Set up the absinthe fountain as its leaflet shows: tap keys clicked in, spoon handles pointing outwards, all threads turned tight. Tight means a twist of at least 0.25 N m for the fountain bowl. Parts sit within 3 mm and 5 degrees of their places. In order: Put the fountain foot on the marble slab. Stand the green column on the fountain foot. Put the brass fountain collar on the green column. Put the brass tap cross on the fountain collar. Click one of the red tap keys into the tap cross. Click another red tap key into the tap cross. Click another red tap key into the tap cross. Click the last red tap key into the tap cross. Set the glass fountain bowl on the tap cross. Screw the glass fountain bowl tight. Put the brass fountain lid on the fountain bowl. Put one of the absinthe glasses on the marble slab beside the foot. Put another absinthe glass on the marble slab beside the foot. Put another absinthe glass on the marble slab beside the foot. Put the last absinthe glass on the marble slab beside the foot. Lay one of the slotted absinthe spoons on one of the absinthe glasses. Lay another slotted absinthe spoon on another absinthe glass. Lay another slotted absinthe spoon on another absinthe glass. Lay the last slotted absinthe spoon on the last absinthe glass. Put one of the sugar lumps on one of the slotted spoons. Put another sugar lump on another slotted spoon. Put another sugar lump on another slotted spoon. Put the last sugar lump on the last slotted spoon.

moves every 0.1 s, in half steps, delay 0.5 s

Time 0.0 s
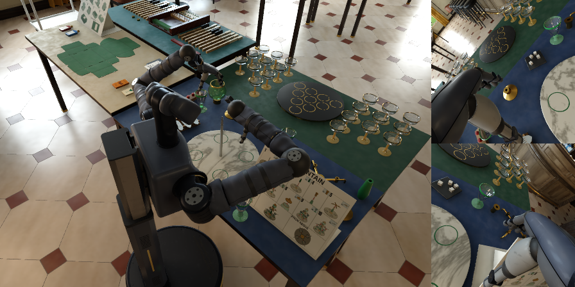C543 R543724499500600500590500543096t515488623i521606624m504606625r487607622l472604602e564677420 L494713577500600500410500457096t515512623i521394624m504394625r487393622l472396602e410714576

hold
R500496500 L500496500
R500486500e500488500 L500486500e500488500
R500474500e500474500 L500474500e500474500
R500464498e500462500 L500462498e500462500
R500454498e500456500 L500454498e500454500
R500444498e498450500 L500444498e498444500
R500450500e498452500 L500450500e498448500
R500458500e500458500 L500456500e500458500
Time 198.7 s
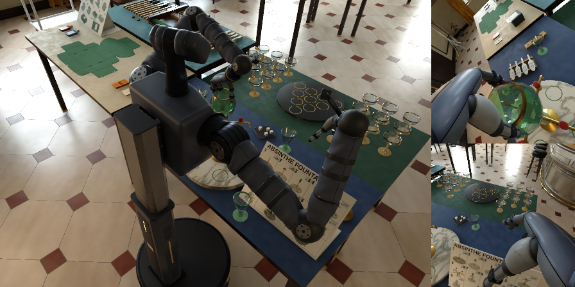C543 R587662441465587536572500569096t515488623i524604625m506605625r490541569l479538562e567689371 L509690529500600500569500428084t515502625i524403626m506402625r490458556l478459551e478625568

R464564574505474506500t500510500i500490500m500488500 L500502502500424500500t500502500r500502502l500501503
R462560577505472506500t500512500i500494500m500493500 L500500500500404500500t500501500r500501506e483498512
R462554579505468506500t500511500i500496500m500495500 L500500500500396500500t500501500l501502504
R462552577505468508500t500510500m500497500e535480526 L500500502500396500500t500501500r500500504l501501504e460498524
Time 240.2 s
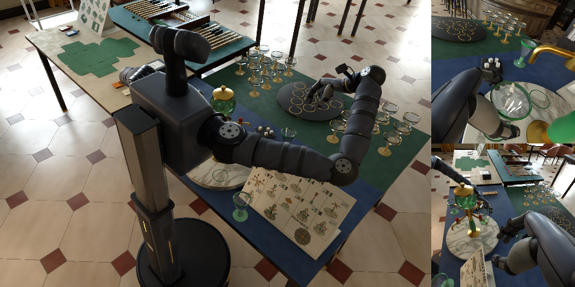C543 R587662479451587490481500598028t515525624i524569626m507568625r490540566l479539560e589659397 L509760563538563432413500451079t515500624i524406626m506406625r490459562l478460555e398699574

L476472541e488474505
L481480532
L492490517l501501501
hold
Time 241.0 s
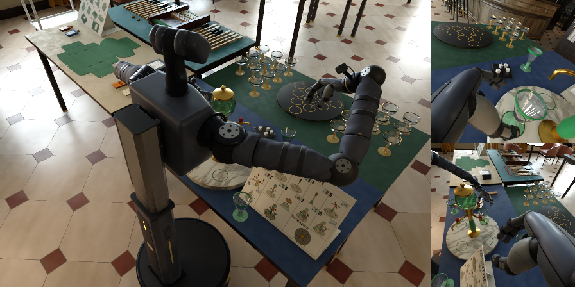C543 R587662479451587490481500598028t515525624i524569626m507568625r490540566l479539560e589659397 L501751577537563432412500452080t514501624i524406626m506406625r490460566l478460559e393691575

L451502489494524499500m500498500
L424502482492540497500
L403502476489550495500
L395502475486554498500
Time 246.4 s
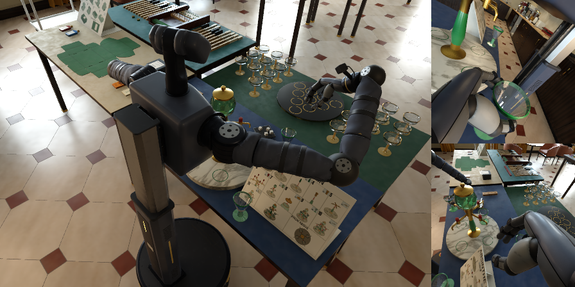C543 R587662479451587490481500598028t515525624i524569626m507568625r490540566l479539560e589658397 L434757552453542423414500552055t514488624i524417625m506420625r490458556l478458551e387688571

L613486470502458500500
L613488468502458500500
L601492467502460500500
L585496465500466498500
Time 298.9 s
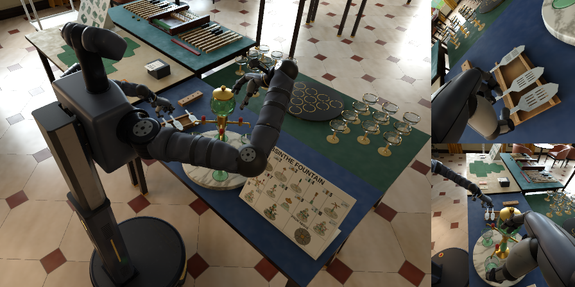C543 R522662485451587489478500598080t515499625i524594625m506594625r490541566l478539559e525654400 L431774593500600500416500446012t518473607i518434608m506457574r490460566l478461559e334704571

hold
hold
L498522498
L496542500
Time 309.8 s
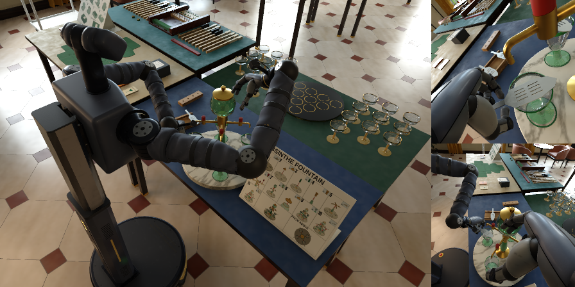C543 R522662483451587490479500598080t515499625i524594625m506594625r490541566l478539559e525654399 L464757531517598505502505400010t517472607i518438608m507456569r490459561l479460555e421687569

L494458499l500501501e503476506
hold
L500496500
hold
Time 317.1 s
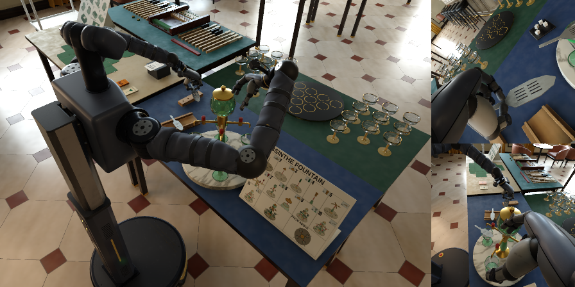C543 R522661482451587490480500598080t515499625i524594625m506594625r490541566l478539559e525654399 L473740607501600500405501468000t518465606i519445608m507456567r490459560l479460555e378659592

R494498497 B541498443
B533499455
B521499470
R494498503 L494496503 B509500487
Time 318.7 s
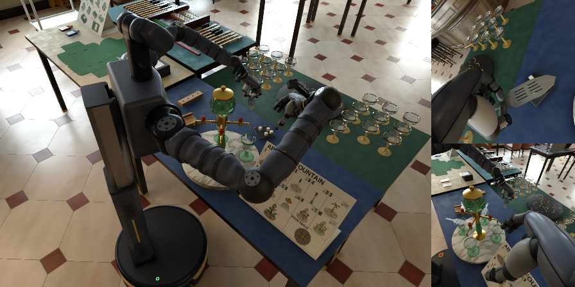C543 R554662459450587507514500599080t515499625i524594625m506594625r490541566l478539559e527654379 L549740593500600499400500502000t518465606i519445608m507456567r490459560l479460555e454659611

L508478405496558498500
L507484401494564499500
L510496402494564499500
L510508408494564501500t501498499i501503498
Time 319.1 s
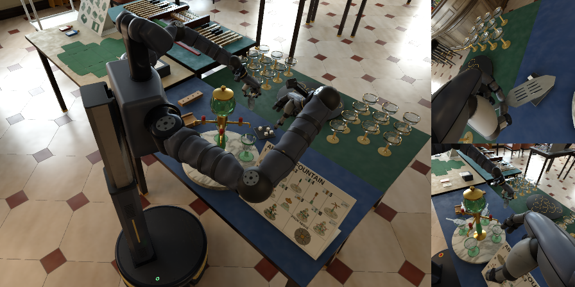C543 R553662459451587507514500599080t515499625i524594625m506594625r490541566l478539559e527654379 L549740591500600499400500506000t518465606i519445608m507456567r490459560l479460555e454659611

L511516412494564501500m500500499r500500499l500499499e552544462
L509522415494564501500m500500498r500499498
L509524413494564501500t500496499i500505498
L506528411494562501500l500500499
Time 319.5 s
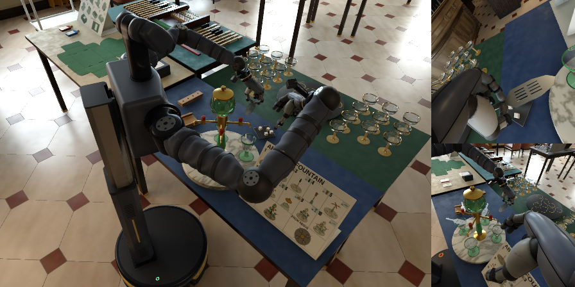C543 R553661459451587507514500599080t515499625i524594625m506594625r490541566l478539559e527654379 L551736572501600496410502544000t518465606i519445608m507456567r490459560l479460555e458663609

L505532413494562501500
L505534419496558502500e569530408
L504536429496550502500e562520407
L503538453498532500500e541522429
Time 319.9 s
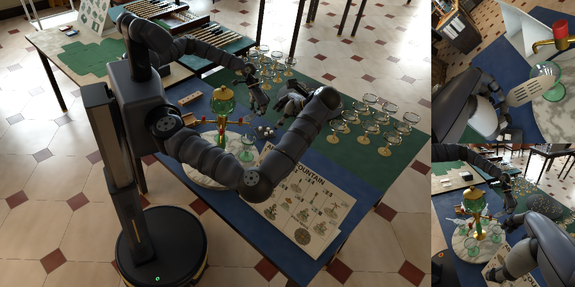C543 R553662459451587507514500599080t515499625i524594625m506594625r490541566l478539559e527654379 L553739552497600492441505580000t518465606i519445608m507456567r490458559l478459554e469673601

L500538480500516500500
L500522498
Lt501497499i501503498
L500500502t501498499m500500501r500501501l501500501
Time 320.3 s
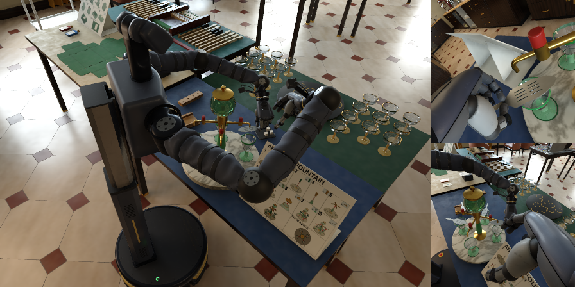C543 R553661459451587507514500599080t515499625i524594625m506594625r490541566l478539559e527654379 L554745534492599490482508598000t517465606i519446608m507456566r490458558l478459553e483682584

hold
Lm499500502r500501502
L500506500494500501500
L500512502490500501500
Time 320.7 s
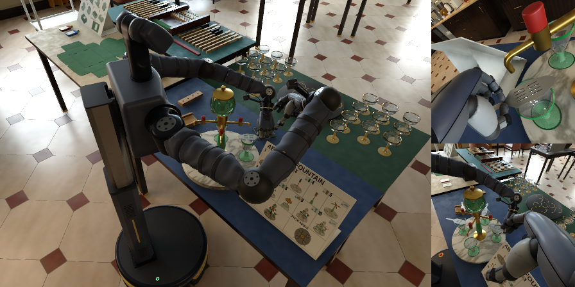C543 R553662459451587507514500599080t515499625i524594625m506594625r490541566l478539559e527654379 L554752527490599490498509600000t517465606i519446608m507456566r490458558l478459553e489686573

L500514502492500501500
L500512502t500498499i500502499l500500501
L500508500t500499500i500501500l500500501
L500504498t500501500i500499500l500500499
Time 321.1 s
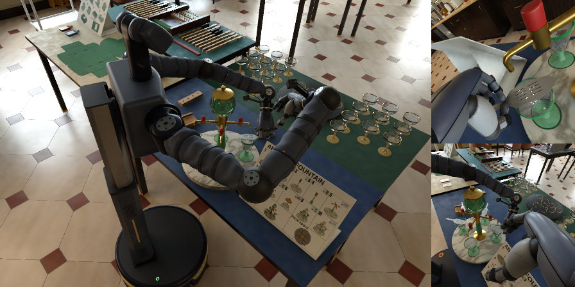C543 R553662459451587507514500599080t515499625i524594625m506594625r490541566l478539559e527654379 L554753527490599491498509600000t518466607i519446608m507456567r490459559l479459554e489686573

L500502500t500503500i500498500l500500499
Lt500504500i500496499
Lt500505501i499495500
Lt500507500i499490500m500500502r500500502l500500502
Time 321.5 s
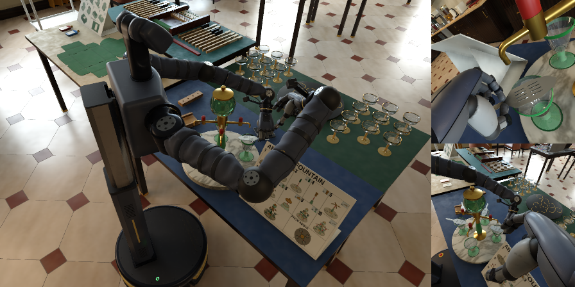C543 R553662459451587507514500599080t515499625i524594625m506594625r490541566l478539559e527654379 L554755527489598485498514599000t518466606i519446608m506456567r490459560l479459554e489689571

Lt500504500i499492500m500501505r500501503l500500503
L500498500
L500488502t500499500m500500504r500501503
L500476504r500500502l500500502
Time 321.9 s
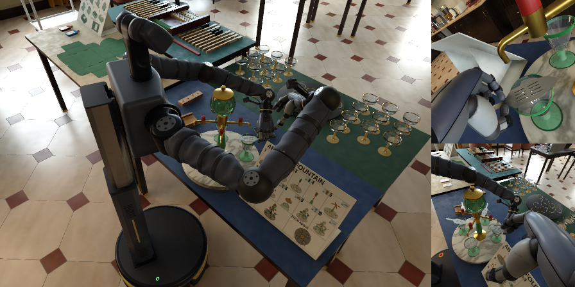C543 R553662459451587507514500599080t515499625i524594625m506594625r490541566l478539559e527654379 L554756527489598486498514599003t518468606i519443608m506456568r490459560l478459554e489689570

L503462506r500500502
L505454506m500500501
L502468504r500500501l501501501
L500488502l501502501
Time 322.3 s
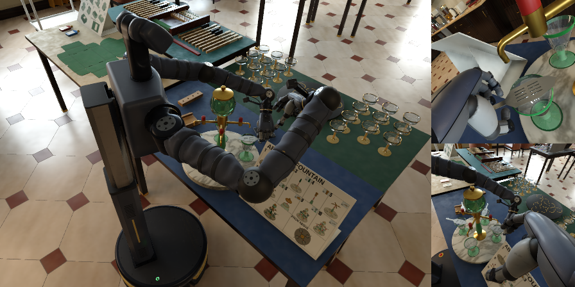C543 R553662459451587507514500599080t515499625i524594625m506594625r490541566l478539559e527654379 L554756527489598486498514599013t518473607i518434608m506457572r490460563l478459557e489688571

Ll501501501
hold
L500498504500498500500
L500488516502486498500
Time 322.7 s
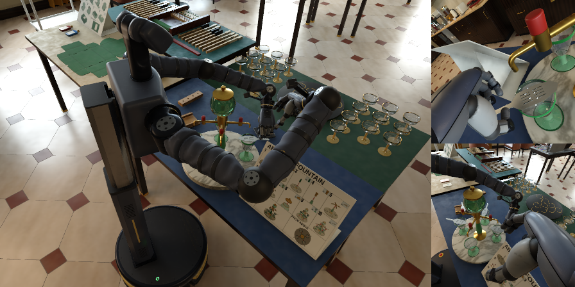C543 R553662459451587507514500599080t515499625i524594625m506594625r490541566l478539559e527654379 L555749528489598486498514599013t518473607i518434608m506456574r490460565l478459558e489685573

L500476534502472498500e468480562
L498464553504456498500
L497458567506446497500
L498468571506442497500
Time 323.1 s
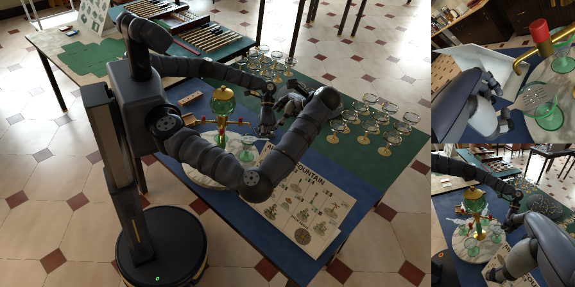C543 R553662459450587507514500599080t515499625i524594625m506594625r490541566l478539559e527654379 L555747528489598486498514599012t518472607i518434608m506457574r490460566l479461559e489685574

L500484570506440497500e445466564
L502502570506440499500e449464552
L502512574508440501500
L501516582508440501500
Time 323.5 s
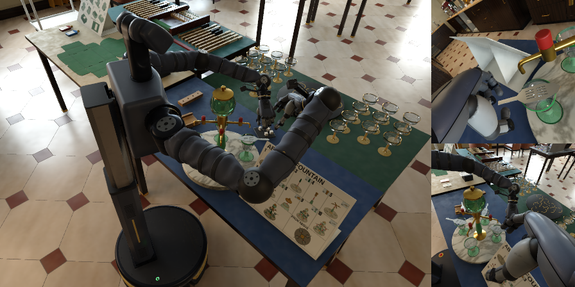C543 R553662459450587507514500599080t515499625i524594625m506594625r490541566l478539559e527654379 L555741537494599487473511596012t518472607i518434608m506457574r490460566l479461559e483681585

L497514587508442501500
L494512577506452501500
L494508559504464502500e489466509
L497504532504480502500e498476502
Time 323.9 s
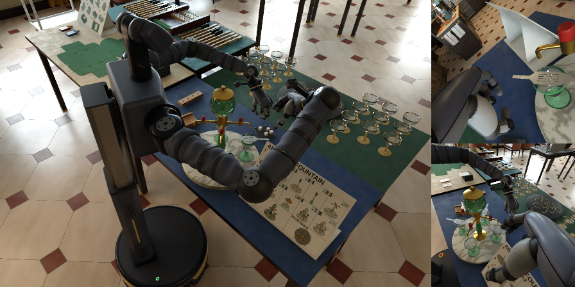C543 R553662459450587507514500599080t515499625i524594625m506594625r490541566l478539559e527654379 L556739553500600490434508575012t518472607i518434608m506457574r490460566l479461559e470673600

hold
hold
hold
B499500501
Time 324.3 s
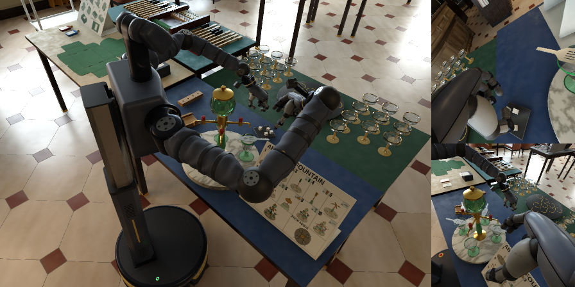C543 R553661459451587507514500599080t515499625i524594625m506594625r490541566l478539559e527654379 L555742570502600496411503545012t518472607i518434608m506457574r490460566l479461559e463666606

B494500508
B483500521
L494498501 B470499536
R488494501 B459498550
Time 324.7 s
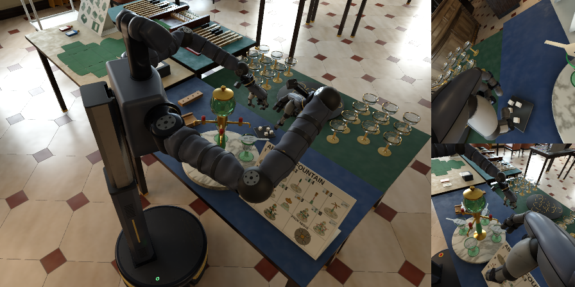C543 R553662459450587507514500599080t515499625i524594625m506594625r490541566l478539559e527653379 L555742573502600498408502540012t518472607i518434608m506457574r490460566l479461559e463664606

L488494501 B451497561
R490496501 L492496501 B444497567
L498498500 B440496571
L500498498500498500500 B439496573
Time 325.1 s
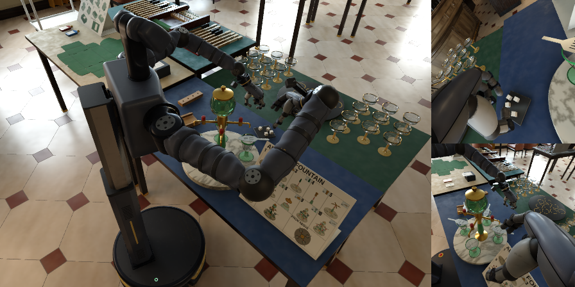C543 R551662462450586505511500599080t515499625i524594625m506594625r490541566l478539559e526653380 L548743575501600498407502537012t518472607i518434608m506457574r490460566l479461559e457663605

L500498498 B440496571
L500498498500500500500 B444496564
B452497557
L504502500 B461498545
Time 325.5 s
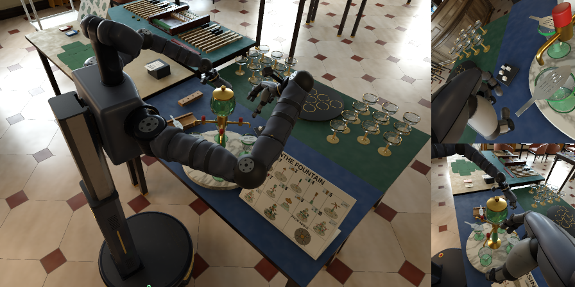C543 R531661475450587496492500600080t515499625i524594625m506594625r490541566l478539559e524653389 L507743586502600498402502519012t518472607i518434608m506457574r490460566l479461559e416663599

B472499531
R510504501 L508504501 B484499518
hold
R506502503 L506504503
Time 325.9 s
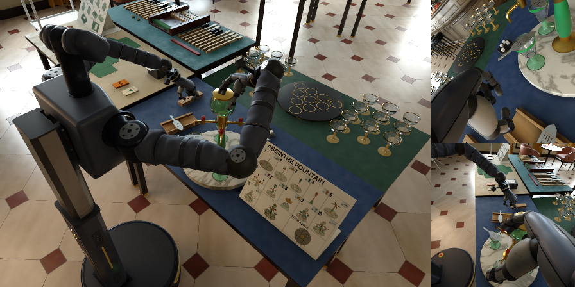C543 R505661484453587485469500595080t515499625i524594625m506594625r490541566l478539559e517653400 L456742587503600499400503495012t518472607i518434608m506457574r490460566l479461559e360663577

hold
hold
hold
hold
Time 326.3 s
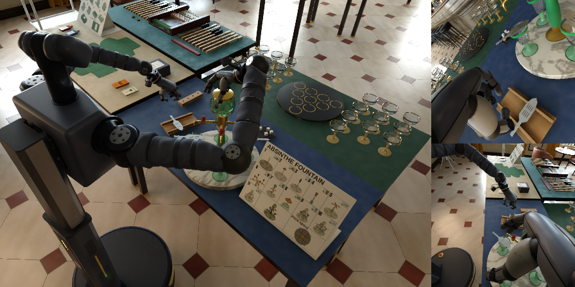C543 R498661484454587482463500593080t515499625i524594625m506594625r490541566l478539559e515653402 L443742584503600499401503489012t518472607i518434608m506457574r490460566l479461559e347663569

hold
hold
L499526512500490500500 B500500500
L499554524500478502500
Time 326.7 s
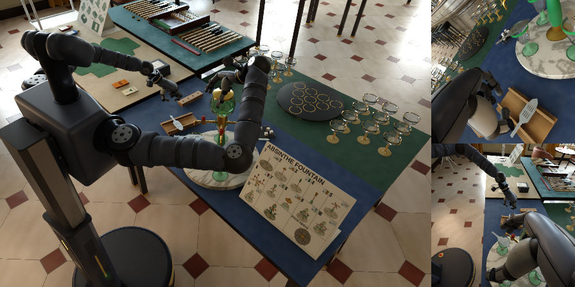C543 R499662485453587482464500593080t515499625i524594625m506594625r490541566l478539559e515653402 L444743585502600499401502489012t518472607i518434608m506457574r490460566l479461559e347663569

L498582534500466502500
L497600545502458502500e549530493
L497608549502456502500e545554487
L499604544500460502500e538576482
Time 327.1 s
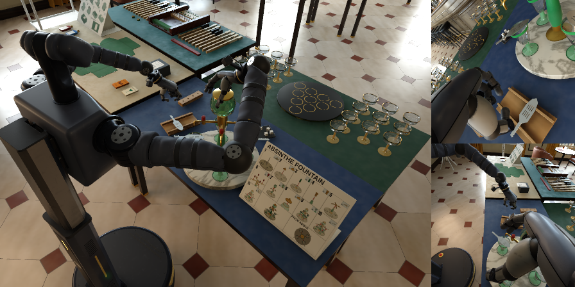C543 R499662485453587482464500593080t515499625i524594625m506594625r490541566l478539559e515653402 L444743585503600499401502488012t518472607i518434608m506457574r490460566l479461559e347663568

L497592530500472502500e530572479
L498572516502486500500e528554481
L499540506
L500512502502498500500
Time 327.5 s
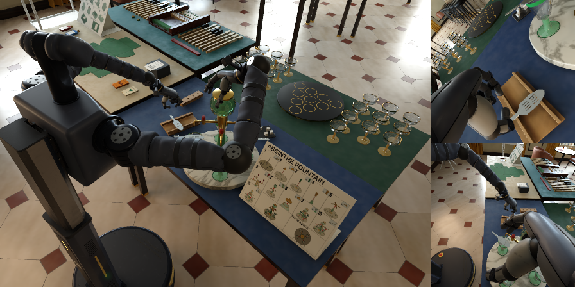C543 R498661485453587482464500593080t515499625i524594625m506594625r490541566l478539559e515653402 L443764595501600499409500459012t518472607i518434608m506457574r490460566l479461559e357672567

hold
hold
Re500508504 L500522502
L500542502
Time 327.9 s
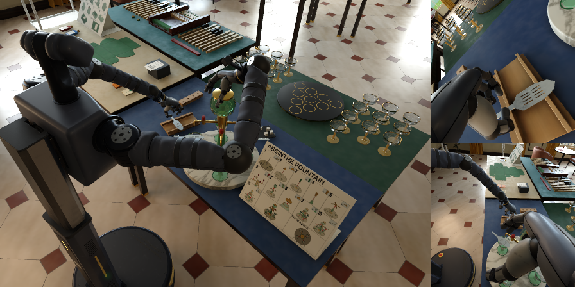C543 R498661485453587482464500593080t515499625i524594625m506594625r490541566l478539559e515653402 L443779599500600499415500447012t518472607i518434608m506457574r490460566l479461559e362683564

L500542500500498502500
L502524502t500496500i500505500
L500516500t500495500
L500508500i500505500
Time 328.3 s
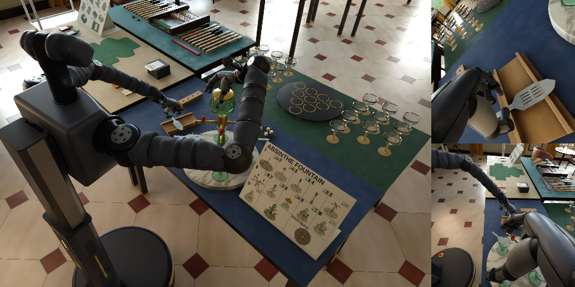C543 R498662485453587482464500593080t515499625i524594625m506594625r490541566l478539559e515653402 L443781599500600500415500447012t518472607i518434608m506457574r490460566l479461559e363685563

Li501506500
hold
Lt500498500i501506500
Lt500497500i500506500
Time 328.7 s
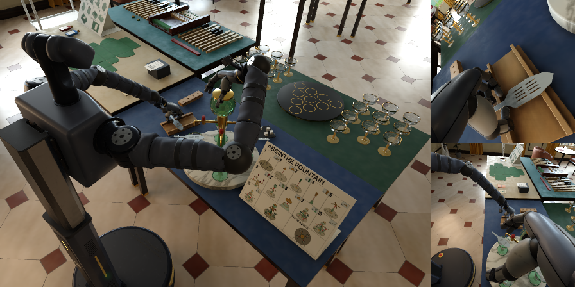C543 R498661485453587482464500593080t515499625i524594625m506594625r490541566l478539559e515654403 L443788599499600500416499446008t518470607i518437608m506457574r490460566l479461559e365690561

hold
Lt500500499i500502498
Lm500500497r500500497l500500498
hold
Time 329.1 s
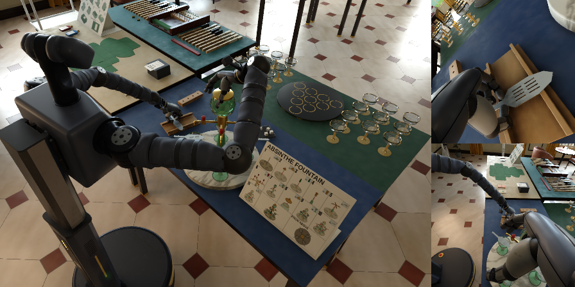C543 R498661485453587482464500593080t515499625i524594625m506594625r490541566l478539559e515654403 L443789599499600500416499446003t517467607i519442608m506457574r490460566l479461559e365691560

Lt500497499i500503499m500500497r500500497l500500497
L500498500m500500497r500499498
L500490500r500499498l500499498
L500482500m500500498
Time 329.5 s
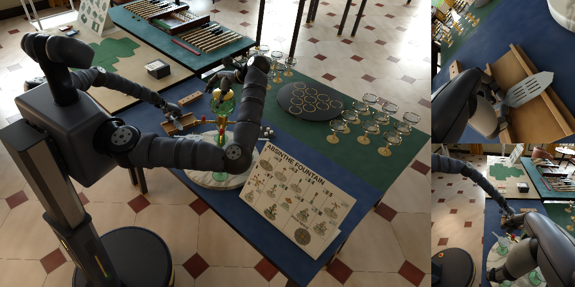C543 R498661485453587482464500593080t515499625i524594625m506594625r490541566l478539559e515654403 L443788599499600500416500446001t517467607i519445608m506457574r490460566l479461559e365691560

L500468500r500499499
L500458500
L500470500
L500488498
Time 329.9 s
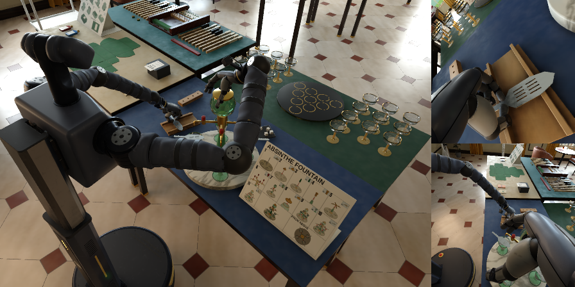C543 R498661485453587482464500593080t515499625i524594625m506594625r490541566l478539559e515654403 L443788599499600500416499446000t517466606i519446608m506456570r490460562l479461556e365691560

hold
hold
L495488476500514498500e485478508
L490472449500530498500e469462515
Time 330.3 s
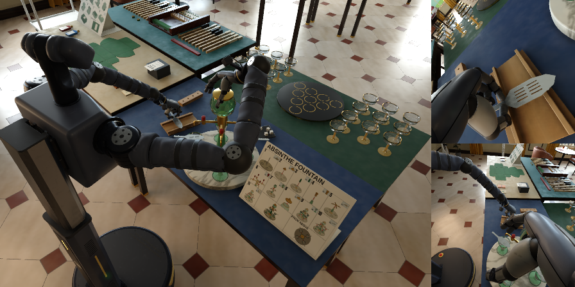C543 R498661485453587482464500593080t515499625i524594625m506594625r490541566l478539559e515654403 L443781599499600500416500446000t517466606i519446608m506456569r490459561l478460555e363687563

L484456423498546500500e450464518
L480448404498558500500e441464516
L479442396498562500500t501497498i501503498m500500499r500500499l500500499e447464514
L480442393496564500500i501504498m500499498r500499498l500500498
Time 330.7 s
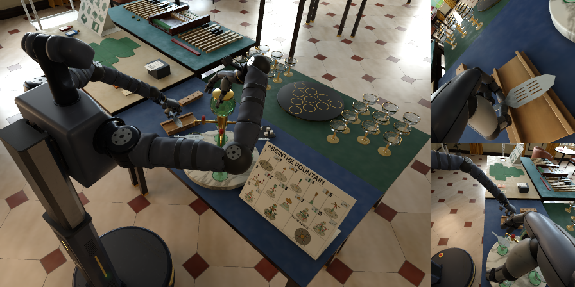C543 R499662485453587482464500593080t515499625i524594625m506594625r490541566l478539559e515654403 L443781599499600500415500447000t517466606i519446608m506456569r490459561l478460555e362686563

L482440393496564500500m500500497
L483442395496562500500m500500498r499499498
L485452413498552500500m500500499
L487464435498540500500
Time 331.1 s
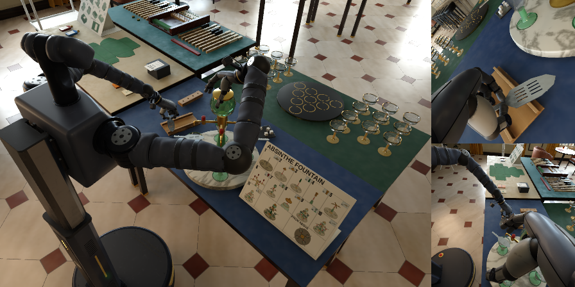C543 R498662485453587482464500593080t515499625i524594625m506594625r490541566l478539559e515654403 L439771582500600500402500480000t517466606i519446608m506456568r490459561l478460555e353678567

L492480465496522500500
Le500498500
L500500498
Lt500498499i500503498
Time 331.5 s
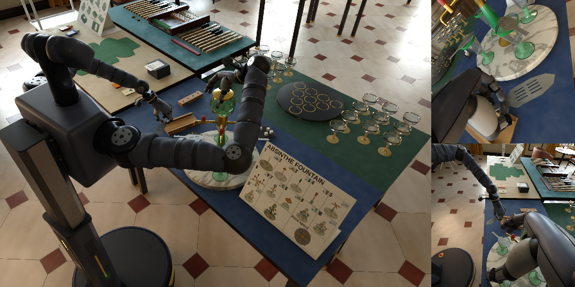C543 R498661485453587482464500593080t515499625i524594625m506594625r490541566l478539559e515654403 L435759560500600499403500525000t518465606i519446608m506456566r490458559l478460553e343674568

Lm500500501r500501501
Lm500500502l501500501e512478503
Le529450505
Le535446504
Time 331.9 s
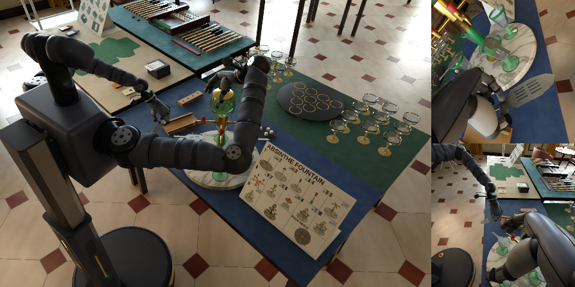C543 R498661485453587482464500593080t515499625i524594625m506594625r490541566l478539559e515654403 L434755553499600498407500538000t518465606i519446608m506456566r490458558l478460553e342673568

Re500500500 Le530452501
Re500496498 Le530458499
Le532458497
Le530464495
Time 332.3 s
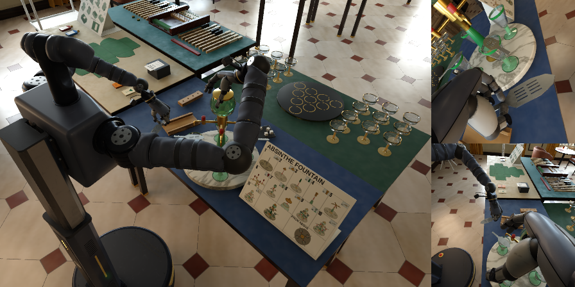C543 R498661485453587482464500593080t515499625i524594625m506594625r490541566l478539559e515654403 L434755553499600497407500538000t517465606i519446608m506456567r490459559l478460554e343671568

Le526470495
Le524476495
Le523474493
hold
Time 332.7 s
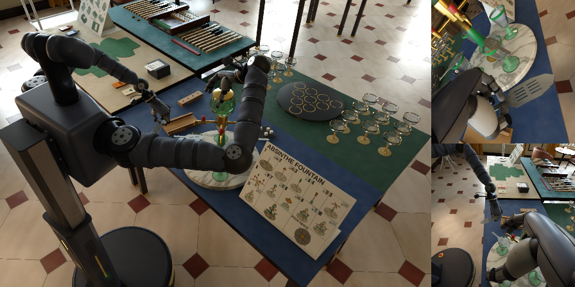C543 R498662485453587482464500593080t515499625i524594625m506594625r490541566l478539559e515654403 L434756553499600497407500538000t517465606i519446608m506456567r490459560l479460554e351658568

hold
hold
hold
L497492474500512500500
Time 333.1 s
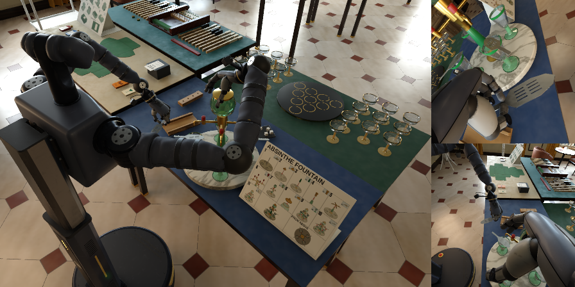C543 R499661485453587482464500593080t515499625i524594625m506594625r490541566l478539559e515654403 L434755553499600498407500538000t517465606i519446608m506456567r490459560l479460554e355654567

L496482446500526502500
L497470418498538502500e502496500
L495464398498546502500e498510502
L492466390498550502500e498520504
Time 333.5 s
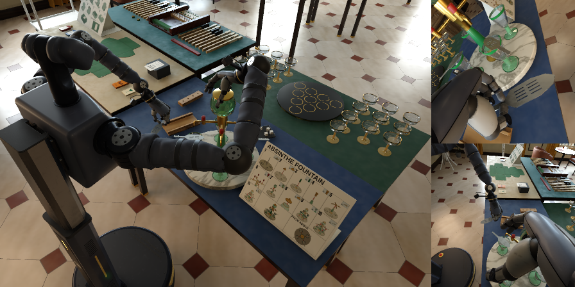C543 R498661485453587482464500593080t515499625i524594625m506594625r490541566l478539559e515655403 L434755553499600498407500538000t517465606i519446608m506456567r490459560l479460554e357652567

L494466390498550502500e512520501
L496470392498548502500e534508494
L498474388496548502500e557496486
L500476385496548502500
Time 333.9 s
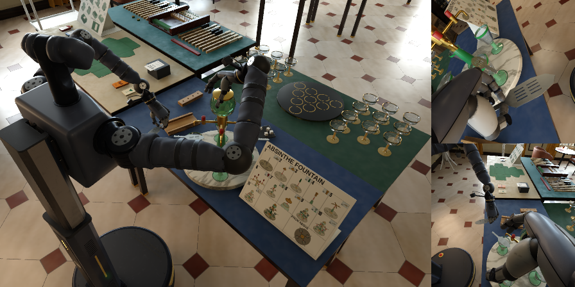C543 R499661485453587482464500593080t515499625i524594625m506594625r490541566l478539559e515654403 L434751540498600497418500557000t517465606i519446608m506456567r490459560l479460554e357650566

L500482383498548502500
L500484383498548502500
L498486384498548502500
L498484386498546502500e584522457
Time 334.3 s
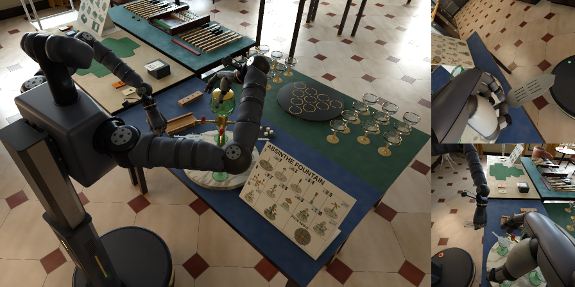C543 R498661485453587482464500593080t515499625i524594625m506594625r490541566l478539559e515654403 L432744516496600498444499583000t517465606i519446608m506456567r490459560l479460554e361653566

L500484389498544502500e585520449
L500488407500538502500
L498492430500528500500e550518462
L498496462498516500500e524520481
